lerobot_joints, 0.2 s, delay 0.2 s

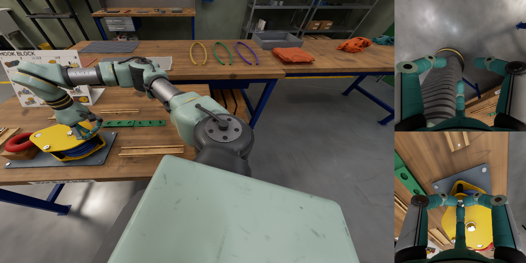R joints 86 41 -79 83 -135 120 121, 565 -273 928, 0 0 -100, 50 86 0, 11, tips 0 -14 132, 12 7 132, -12 7 133. L joints 130 68 -115 106 -115 122 -1, 415 410 1055, 0 -1 -100, 100 9 0, 57, tips 0 36 138, 32 -18 138, -32 -18 138. Torso joints 323. Base. Head -73 50. Camera 49 -73 1353, 18 -61 -77, -96 -29 0
{"right_j1.pos": 86.0, "right_j2.pos": 41.2, "right_j3.pos": -79.3, "right_j4.pos": 83.3, "right_j5.pos": -135.1, "right_j6.pos": 120.4, "right_j7.pos": 120.7, "right_grip.pos": 8, "right_thumb_x.pos": 0.0, "right_thumb_y.pos": -13.6, "right_thumb_z.pos": 132.0, "right_index_x.pos": 11.6, "right_index_y.pos": 7.0, "right_index_z.pos": 132.2, "right_middle_x.pos": -11.6, "right_middle_y.pos": 7.3, "right_middle_z.pos": 132.5, "left_j1.pos": 130.3, "left_j2.pos": 68.3, "left_j3.pos": -114.6, "left_j4.pos": 105.7, "left_j5.pos": -115.0, "left_j6.pos": 122.3, "left_j7.pos": -1.3, "left_grip.pos": 40, "left_thumb_x.pos": 0.0, "left_thumb_y.pos": 36.3, "left_thumb_z.pos": 137.9, "left_index_x.pos": 31.8, "left_index_y.pos": -18.0, "left_index_z.pos": 138.1, "left_middle_x.pos": -31.8, "left_middle_y.pos": -17.9, "left_middle_z.pos": 137.7, "t1.pos": 322.9, "forward.pos": 0.0, "left.pos": 0.0, "turn_left.pos": 0.0, "pan.pos": -73.0, "tilt.pos": 50.1}

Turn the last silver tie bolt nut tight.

{"right_j1.pos": 83.3, "right_j2.pos": 40.5, "right_j3.pos": -74.4, "right_j4.pos": 83.1, "right_j5.pos": -140.5, "right_j6.pos": 125.2, "right_j7.pos": 150.9, "right_grip.pos": 9, "right_thumb_x.pos": 0.0, "right_thumb_y.pos": 8.3, "right_thumb_z.pos": 112.1, "right_index_x.pos": -17.1, "right_index_y.pos": -8.6, "right_index_z.pos": 99.3, "right_middle_x.pos": 16.7, "right_middle_y.pos": -8.9, "right_middle_z.pos": 99.5, "left_j1.pos": 130.3, "left_j2.pos": 68.4, "left_j3.pos": -114.6, "left_j4.pos": 105.7, "left_j5.pos": -115.0, "left_j6.pos": 122.3, "left_j7.pos": -1.3, "left_grip.pos": 40, "left_thumb_x.pos": 0.0, "left_thumb_y.pos": 36.3, "left_thumb_z.pos": 138.0, "left_index_x.pos": 31.8, "left_index_y.pos": -18.1, "left_index_z.pos": 138.2, "left_middle_x.pos": -32.4, "left_middle_y.pos": -17.8, "left_middle_z.pos": 137.9, "t1.pos": 322.9, "forward.pos": 0.1, "left.pos": 0.0, "turn_left.pos": 0.0, "pan.pos": -72.9, "tilt.pos": 50.1}
